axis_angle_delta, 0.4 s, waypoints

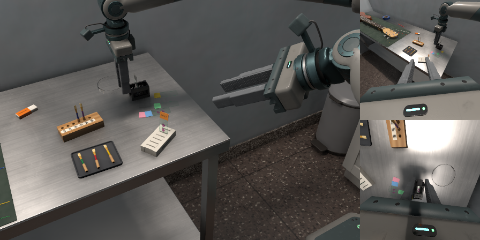R 614 -696 50, 0 0 -100, -10 -100 0, 32. L 536 -283 251, 46 -71 -54, -77 -62 16, 38. Camera 889 207 678, -35 -69 -64, -88 47 -2

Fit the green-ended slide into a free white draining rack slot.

right position: -3.8 3.0 6.4; rotation: 0.14 0.82 -0.56 5.6
left position: 0.0 0.0 0.0; rotation: -0.68 -0.70 -0.21 0.1
